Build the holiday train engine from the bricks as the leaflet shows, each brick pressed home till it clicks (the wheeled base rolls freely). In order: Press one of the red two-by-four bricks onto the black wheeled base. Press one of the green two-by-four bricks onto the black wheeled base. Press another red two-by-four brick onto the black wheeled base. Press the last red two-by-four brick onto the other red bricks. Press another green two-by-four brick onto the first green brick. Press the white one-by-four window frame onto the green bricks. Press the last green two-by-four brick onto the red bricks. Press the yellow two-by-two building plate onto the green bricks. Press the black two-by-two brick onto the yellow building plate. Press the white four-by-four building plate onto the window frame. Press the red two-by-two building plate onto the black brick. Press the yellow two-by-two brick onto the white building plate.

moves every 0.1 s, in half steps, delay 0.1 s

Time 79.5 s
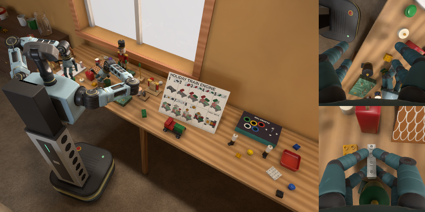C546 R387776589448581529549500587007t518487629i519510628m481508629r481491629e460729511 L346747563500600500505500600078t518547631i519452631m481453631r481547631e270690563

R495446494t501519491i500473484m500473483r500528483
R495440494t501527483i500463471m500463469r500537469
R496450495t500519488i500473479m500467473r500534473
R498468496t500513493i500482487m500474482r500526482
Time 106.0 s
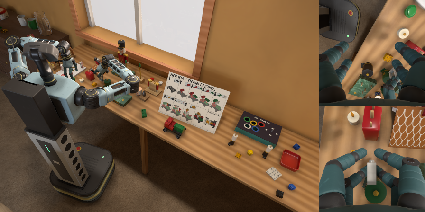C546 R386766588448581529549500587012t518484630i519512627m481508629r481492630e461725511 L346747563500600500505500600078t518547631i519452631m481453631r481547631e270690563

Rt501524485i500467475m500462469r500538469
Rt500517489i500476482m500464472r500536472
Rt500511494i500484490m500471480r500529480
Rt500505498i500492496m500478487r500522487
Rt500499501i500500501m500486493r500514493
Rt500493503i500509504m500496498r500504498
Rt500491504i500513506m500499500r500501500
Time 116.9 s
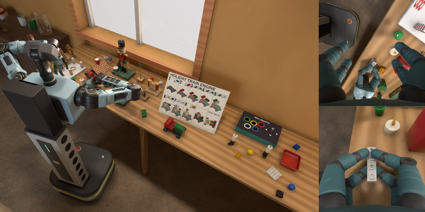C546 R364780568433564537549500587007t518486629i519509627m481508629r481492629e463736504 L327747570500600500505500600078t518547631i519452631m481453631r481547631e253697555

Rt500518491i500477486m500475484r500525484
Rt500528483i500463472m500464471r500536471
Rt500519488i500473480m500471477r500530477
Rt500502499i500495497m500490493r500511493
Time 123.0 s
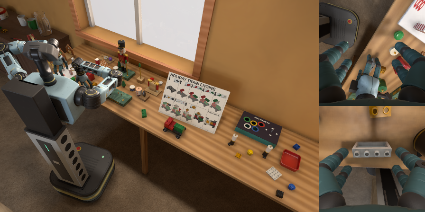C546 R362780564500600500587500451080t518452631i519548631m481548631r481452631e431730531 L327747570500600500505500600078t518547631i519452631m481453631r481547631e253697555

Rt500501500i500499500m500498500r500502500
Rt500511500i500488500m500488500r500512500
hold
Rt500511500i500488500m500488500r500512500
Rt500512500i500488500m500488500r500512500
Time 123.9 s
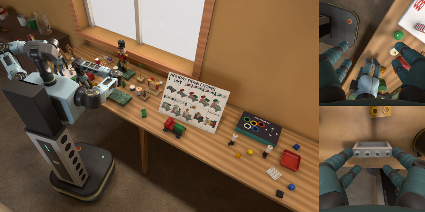C546 R362780564500600500587500451062t518462631i519540631m481528631r481472631e431730531 L327747570500600500505500600078t518547631i519453631m481453631r481547631e253697555

Rt500537487i500448476m500461476r500539476
Rt500535488i500448476m500471482r500529482
R501488498500504500500t500538486i500444472m500479487r500521487
R501472498500510500500
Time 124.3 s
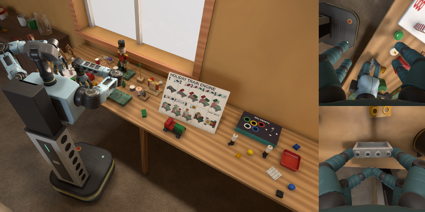C546 R362780564500600500587500451056t518465630i519538631m481505623r481495623e431730531 L327747570500600500505500600078t518547631i519452631m481453631r481547631e253697555

R506458499500528500500i500444473
R508450499500550500500
R517448500500566500500
R522448501500576500500
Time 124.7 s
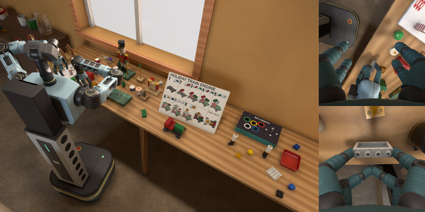C546 R363775564500600500581500441056t518466630i519538631m481505624r481495624e431728531 L327747570500600500505500600078t518547631i519452631m481453631r481547631e253697555

R528450503500578500500e520464497
R529452504500580500500e520458497
R532454504500580500500e522466494
R534456505500580500500e523462492
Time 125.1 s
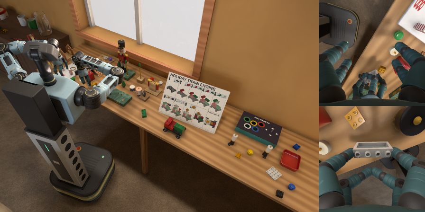C546 R366767565500600500549500413056t518466630i519538631m481505624r481495624e434724531 L327747570500600500505500600078t518547631i519452631m481453631r481547631e253697555

R536456504500580500500e526458492
R538458506498580499500e523460489
R539458504498580499500e524466488
R538458506500580500500e520478490
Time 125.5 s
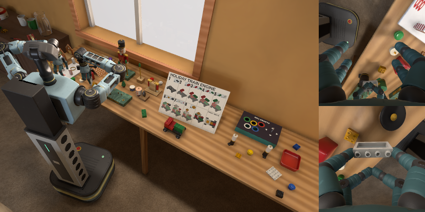C546 R371761566500600500512500401056t518466630i519538631m481505624r481495624e438717530 L327747570500600500505500600078t518547631i519452631m481453631r481547631e253696555

R532464504500564500500e517482490
R519478501500540500500
hold
hold
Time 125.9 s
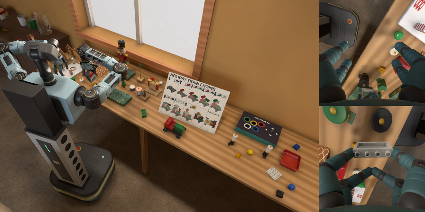C546 R377754567500600500470500405056t518466630i519538631m481505624r481495624e441714528 L327747570500600500505500600078t518547631i519452631m481453631r481547631e253697555

R501498498
hold
hold
B499496499
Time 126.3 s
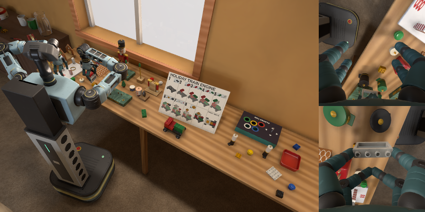C546 R377754567500600500467500406056t518466630i519538631m481505624r481495624e441714528 L327747570500600500505500600078t518547631i519452631m481453631r481547631e253697555

B499489497
B498481496
B496474494
B495467492
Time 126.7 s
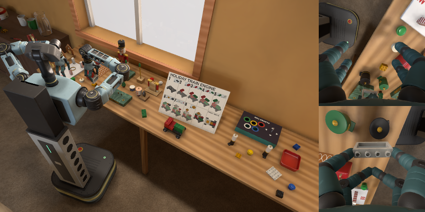C546 R383754565500600499466500406056t518466630i519538631m481505624r481495624e446714525 L333747568500600500506500600078t518547631i519453631m481453631r481547631e257697554

B494461490
B494455489
B493450488
B492445487
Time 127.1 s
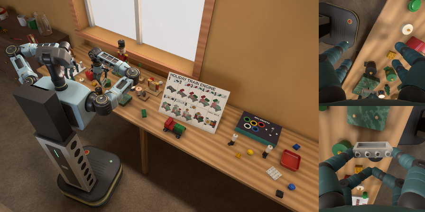C546 R402754555500600500463500407056t518466630i519538631m481505624r481495624e462714515 L352747560500600500509500600078t518547631i519452631m481453631r481547631e274697548

B491440485
B490436484
B490433483
B490431483
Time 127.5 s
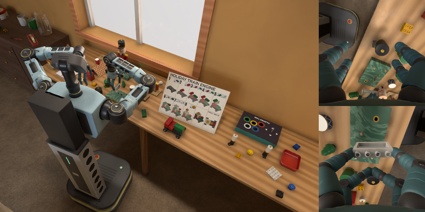C546 R429754540500600500459500409056t518466630i519538631m481505624r481495624e486714498 L379747547500600500513500599078t518547631i519453631m481453631r481547631e300697540

B490429483
B489428482
B489428482
B489429482
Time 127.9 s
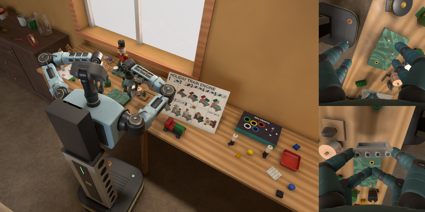C546 R460754521500600500455500411056t518466630i519538631m481505624r481495624e515714477 L411747531500600500519500598078t518547631i519452631m481453631r481547631e331697528

B489430483
B490432483
B490434484
B491438485
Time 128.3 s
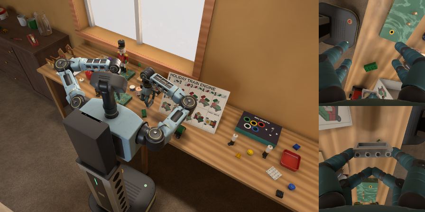C546 R489754501500600500450500413056t518466630i519538631m481505624r481495624e542714454 L441747513500600500524500597078t518547631i519452631m481453631r481547631e361697514

B492442486
B492447487
B493452488
B494458490
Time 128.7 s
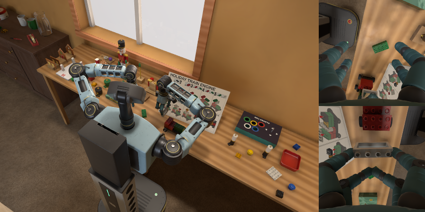C546 R513754484500600500447500416056t518466630i519538631m481505624r481495624e564714433 L465747498500600500528500596078t518547631i519452631m481453631r481547631e386697502

B495465491
B496471493
B497478495
B498485497
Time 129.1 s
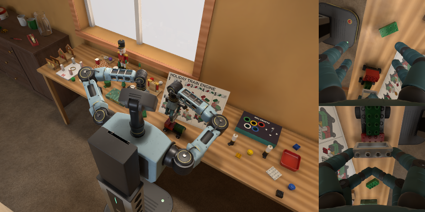C546 R526754473500600500444500417056t518466630i519538631m481505624r481495624e577714420 L478747488500600500530500595078t518547631i519452631m481453631r481547631e401697493

B499493498
hold
hold
R491508506
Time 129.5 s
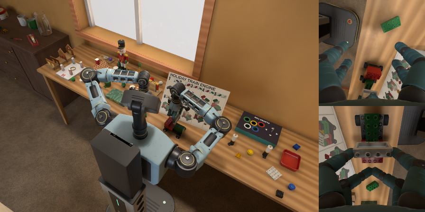C546 R528754471500600500444500417056t518466630i519538631m481505624r481495624e580714417 L481747486500600500530500595078t518547631i519452631m481453631r481547631e405697491

R486518509497500500500
R483526510
R484530508
R488532506
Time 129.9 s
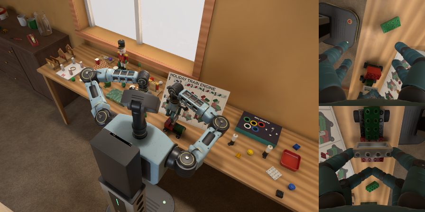C546 R526757473500600498444498417056t518466630i519538631m481505624r481495624e578715418 L481747486500600500530500595078t518547631i519453631m481453631r481547631e404697491

R493534502
R497534500
R500530497
R501526498
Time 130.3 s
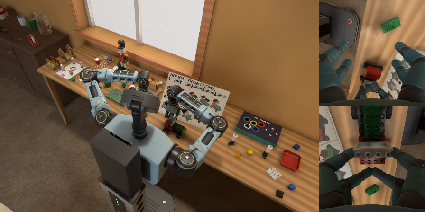C546 R525762474500600498444498417056t518466630i519538631m481505624r481495624e577717419 L480747486500600500530500595078t518547631i519452631m481453631r481547631e404697491

R502522497
hold
R501508496
hold
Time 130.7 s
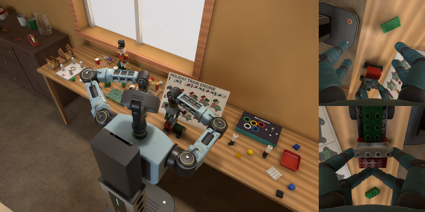C546 R525766474500600498444498417056t518466630i519538631m481505624r481495624e577719419 L480747486500600500530500595078t518547631i519452631m481453631r481547631e404697491

hold
hold
hold
Rt500537487i499445472m500479486r500521486
R502498497
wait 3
R504500495
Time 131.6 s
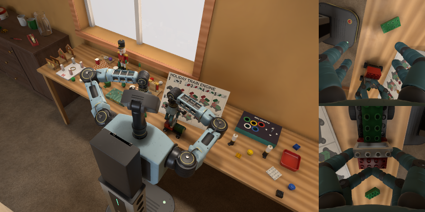C546 R525766473500600498444498417056t518466630i519538631m481505624r481495624e578719419 L480747486500600500530500595078t518547631i519453631m481453631r481547631e405697491

R506500495499500502500
R506502495
R504504495
R501512498
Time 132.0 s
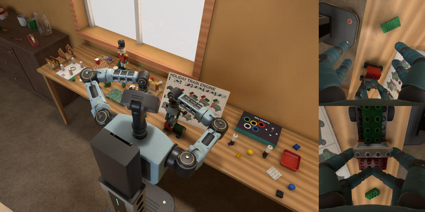C546 R526766473499600498444498417056t518466630i519538631m481505624r481495624e578719418 L480747486500600500530500595078t518547631i519452631m481453631r481547631e404697491

R500520497
R500526497
R500530497
R501526498502500501500
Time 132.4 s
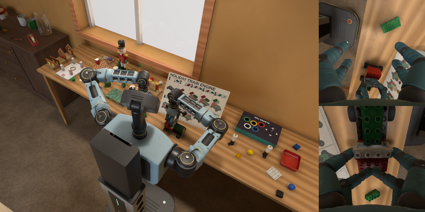C546 R526768473499600498444498417056t518466630i519538631m481505624r481495624e578720418 L480747486500600500530500595078t518547631i519452631m481453631r481547631e404697491

Rt500538486i500445473
R501518498
R500510497
R500510497
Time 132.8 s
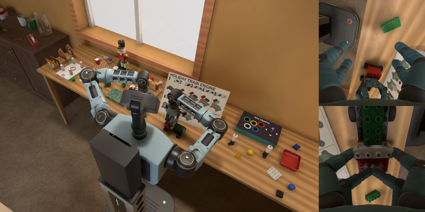C546 R526768473500600498444498417056t518466630i519539631m481505624r481495624e578720419 L480747486500600500530500595078t518547631i519453631m481453631r481547631e405697491

R500510497
hold
hold
R500504497t500520496i500468493m500489494r500511494 L499506504500528500500t500501500i500499500m500499500r500501500
R500500497t500501500i500501500m500499500r500499500 L499514512500554500500
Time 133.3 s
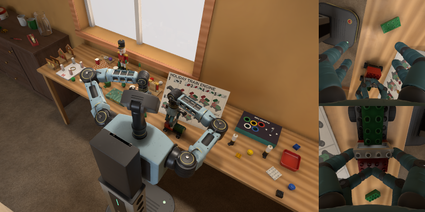C546 R526768473500600498444498417056t518466630i519539631m481505624r481495624e578720418 L480747486500600500530500595078t518547631i519452631m481453631r481547631e405697491

R500498497t500498500i500502500m500502500r500498500 L498522516500576500500
R500492497t500496500i500504500m500504500r500496500 L497524518500584500500
R500476497t500490500i500509500m500518503r500483503 L497522515500586500500
R505456494502498501500t500481500i500517500m500534506r500467506 L498522516502588501500
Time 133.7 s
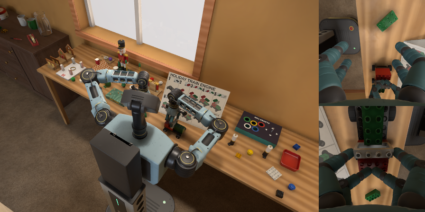C546 R526768473499600498444498417062t518464630i519542631m481507625r481492625e578720418 L480750489500600500561500579079t518548631i519452631m481452631r481548631e404699492

R533442479500484500500t501487501i500512500m500533506r500467506 L498524516502588501500e498512503
R566440461500466500500t501497501i500503500m500525503r500475503 L497524518502588501500e499508502
R603458441500450500500i500494500m500514501r500486501 L498524516500588500500
R628480428500440500500t500504500i500493500r500493500 L498522516500588500500
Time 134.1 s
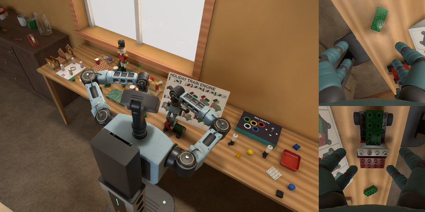C546 R530760471499600498450498413090t518449631i519554631m481539631r481461631e581717415 L480754492500600500591500542080t518548631i519452631m481452631r481548631e404702492

R642500418500436500500t500502500m500504500r500496500 L498524516500588500500
R647512415498434499500i500497500 L497524518500588500500
R648518413498432499500 L497524518500588500500
R648522413500432497500m500501500r500499500 L497524518500588500500
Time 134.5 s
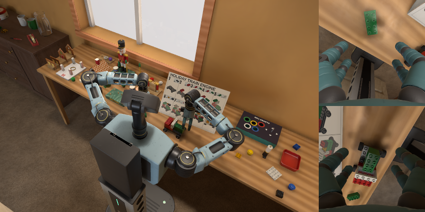C546 R551758459499600499482499402079t519453631i519548631m481546631r481454631e594717398 L479758495500600500600500494080t518548631i519452631m481452631r481548631e403704492

R648524413500432497500 L497524518502588501500e499506502
R648524413500432497500 L497524518502588501500
R648522413498432499500 L496524519502588501500
R650522414500434500500 L496524519500588500500
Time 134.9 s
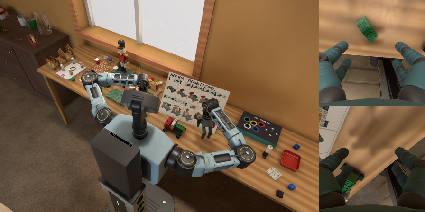C546 R575762446500600499519499402078t519453631i519547631m481547631r481454631e601720375 L479762498500600500585500448080t518548631i519452631m481452631r481548631e403706493

R649522416500434500500 L494524518500588500500
R649522416501434498500 L494524518500588500500
R647522415500432497500 L496524519500588500500
R644522415500434497500 L497524518500582500500e503506502
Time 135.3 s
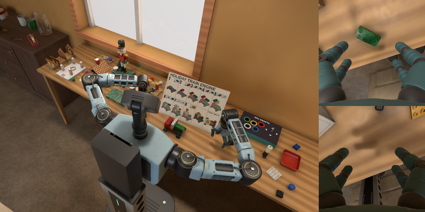C546 R599765433499600500553500415078t519453631i519547631m481547631r481453631e600720357 L478766501500600500550500414080t518548631i519452631m481452631r481548631e402708493

R631520423500440497500 L498516513500560500500e502500501
R609516436501450498500
R572510456500466500500
hold
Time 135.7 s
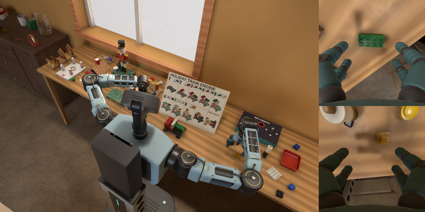C546 R620769421500600500578500438078t519453631i519547631m481547631r481453631e598719347 L478769504500600500516500401080t518548631i519452631m481452631r481548631e403709493

L498500499
R502500497500498497500
hold
hold
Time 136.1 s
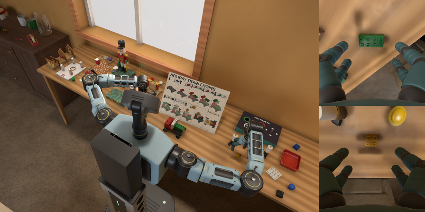C546 R625770418499600500583501444078t519453631i519547631m481547631r481453631e598719346 L478769504500600500514500401080t518548631i519452631m481452631r481548631e403708493

L482526497500502500500
L470552497
R497498500 L470570497
L480572497
